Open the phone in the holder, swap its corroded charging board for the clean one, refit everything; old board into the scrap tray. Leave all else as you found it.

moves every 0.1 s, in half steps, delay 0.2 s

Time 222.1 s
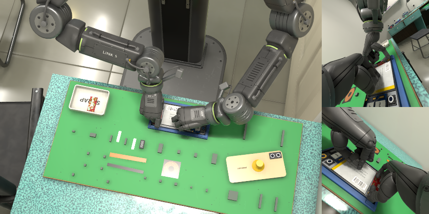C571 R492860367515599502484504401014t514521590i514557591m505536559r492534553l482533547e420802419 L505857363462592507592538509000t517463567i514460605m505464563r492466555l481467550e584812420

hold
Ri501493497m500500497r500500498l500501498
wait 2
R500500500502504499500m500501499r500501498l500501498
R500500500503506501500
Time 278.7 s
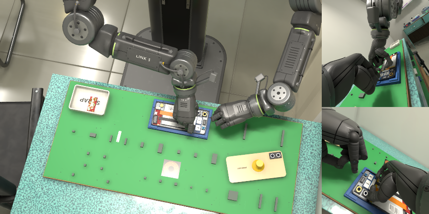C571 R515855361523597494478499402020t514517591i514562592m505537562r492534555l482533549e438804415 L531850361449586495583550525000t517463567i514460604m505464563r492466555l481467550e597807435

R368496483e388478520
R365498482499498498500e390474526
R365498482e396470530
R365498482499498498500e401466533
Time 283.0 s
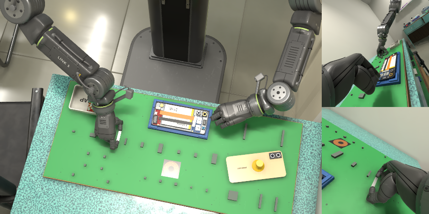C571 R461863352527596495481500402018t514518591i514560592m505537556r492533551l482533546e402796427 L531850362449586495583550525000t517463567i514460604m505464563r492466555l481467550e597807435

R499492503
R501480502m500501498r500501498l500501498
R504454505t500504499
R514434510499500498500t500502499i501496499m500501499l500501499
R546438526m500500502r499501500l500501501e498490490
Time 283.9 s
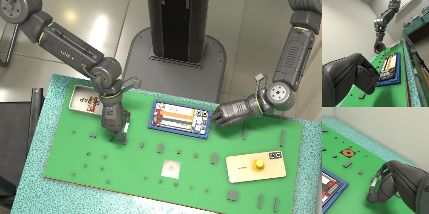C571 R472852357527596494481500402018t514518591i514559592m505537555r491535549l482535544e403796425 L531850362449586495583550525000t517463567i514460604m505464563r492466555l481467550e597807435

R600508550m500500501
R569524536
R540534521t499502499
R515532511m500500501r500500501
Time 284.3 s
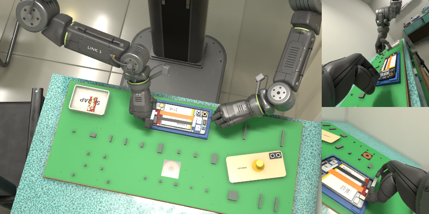C571 R490854366527596495481500402018t514518591i514559592m505537556r491535550l482534545e413802424 L531850362449586495583550525000t517463567i514460604m505464563r492466555l481467550e597807435

hold
hold
hold
hold
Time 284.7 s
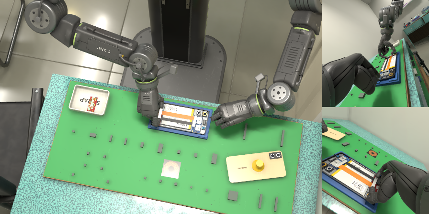C571 R492858367527596495481500402018t514518591i514559592m505537557r491535550l482534545e416804425 L531850361449586495583550525000t517463567i514460604m505464563r492466555l481467550e597807435

Rt500501499i501498499
Rt501500500i500499500
Rt500499500i500501500
Rt499498500i499502500
Rt499498500
Rt499500500i500502500m500500502r500500502l500500501
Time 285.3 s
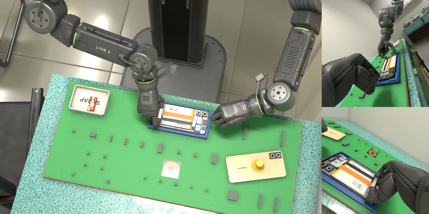C571 R492858367527596495481500402019t514517591i514560592m505537557r491535551l482534545e416804425 L531850362449586495583550525000t517463567i514460604m505464563r492466555l481467550e597807435

Rt500501500m500500504l501499503
Rm500500504r500500503l501499503
Ri500500499m500500503l501499503
Rm500500502
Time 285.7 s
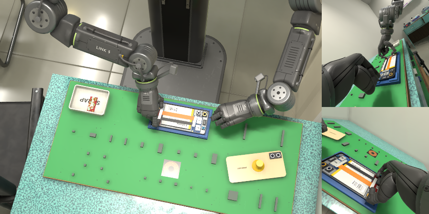C571 R492858367527596495481500402020t513517591i514562592m505537560r491535552l482533547e416804425 L531850362449586495583550525000t517463567i514460604m505464563r492466555l481467550e597807435

Rr500500501
hold
Rt500503499i500497500r500499501
Rt501505499i501495500r500499501
hold
Rt500501500i500500501
Rt500501500i500498500m500500499r500500499l500501500
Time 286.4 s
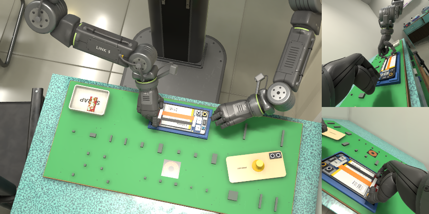C571 R492858367527596495481500402015t514520590i514558591m505537562r492534555l482532549e416804425 L531850362449586495583550525000t517463567i514460604m505464563r492466555l481467550e597807435

Rt500499500i500499500m500500501r500500501l500500501
Rm500500501r500500501
Rt500503499i500496498m500500499r500500499l500500499
Rt500501500i500499500m500500499r500500499l500501500
R501504502501504504500t500503499i500497499l500501499
R503508501502506506500t500500501i500502501m500500501r500500501l500500501
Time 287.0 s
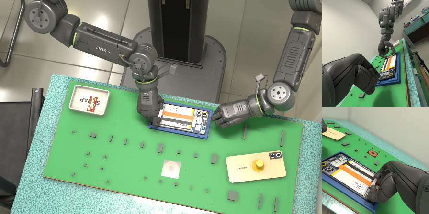C571 R492858367527596495481500402011t514523590i515555591m505537562r492534555l482533549e416804425 L531850362449586495583550525000t517463567i514460604m505464563r492466555l481467550e597807435

R503512501502506506500
R501512502
R499510503
hold
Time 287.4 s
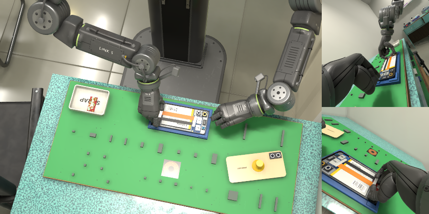C571 R492859367524597495478500402010t514523590i515555591m505537562r492534556l482533550e418805424 L531850362449586495583550525000t517463567i514460604m505464563r492466555l481467550e597807435

Rt500499501i499501501
hold
Ri499501502
Rt500498502
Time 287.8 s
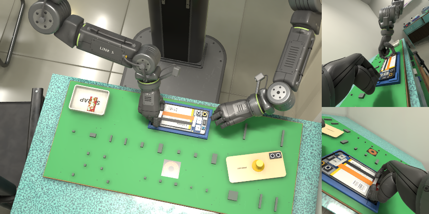C571 R492859367524597495478500402010t515523590i515556590m505537562r492534556l482533550e418805424 L531850362449586495583550525000t517463567i514460604m505464563r492466555l481467550e597807434

hold
R499510503i499502502
R499512503i499502503
hold
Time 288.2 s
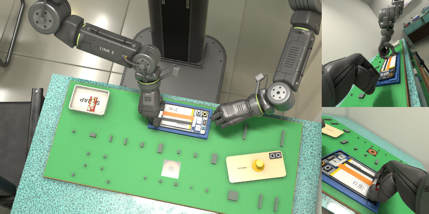C571 R492859367524597495478500402011t515523590i515555591m505537562r492534556l482533550e418805424 L531850362449586495583550525000t517463567i514460604m505464563r492466555l481467550e597807434

R499512503i499503503
hold
Rt499498503i499504503
hold
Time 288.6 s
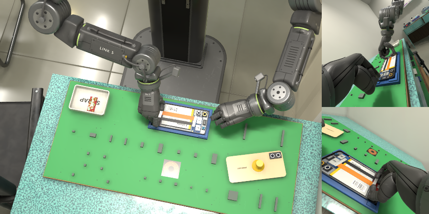C571 R492859367524597495478500402011t515523590i515555591m505537562r492534556l482533550e418805424 L531850362449586495583550525000t517463567i514460604m505464563r492466555l481467550e597807434

hold
R499498503t498491503i498511502
R499482498t498485502i497518502
R499466481501500502500t497478502i497525502e499484479
R502458459t498484500i498514500e506476466
R504464424500498504500t500496500i500501500e523468449
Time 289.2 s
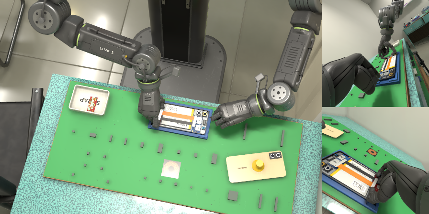C571 R492857366524597495478501402032t513510593i512572594m505537562r492534556l482533550e418805423 L531850361449586495583550525000t517463567i514460604m505464563r492466555l481467550e597807434

R504480392500498506500t501503500i501494500e543466439
R507492369503498507500e562462432
R506498363504498509500
R506502372504498509500
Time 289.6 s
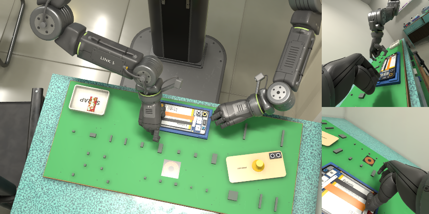C571 R493853350521598496479501402035t513507593i512572594m505537562r492534556l482533550e424799414 L531850362449586495583550525000t517463567i514460604m505464563r492466555l481467550e597807435

R504510390501498508500
R500526425
R498538460
R497532486
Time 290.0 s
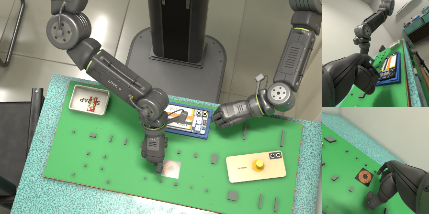C571 R494855330516599499480502402034t513507593i512571594m505537562r492534556l482533550e437794405 L531850361449586495583550525000t517463567i514460604m505464563r492466555l481467550e597807435

hold
R499506503
hold
hold
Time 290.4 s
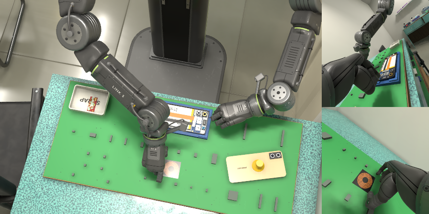C571 R494859328516599498480501402034t513507593i512571594m505537562r492534556l482533550e441794405 L531850362449586495583550525000t517463567i514460604m505464563r492466555l481467550e597807435

hold
R503508501
R506518500500502500500
R507522502
R505518502
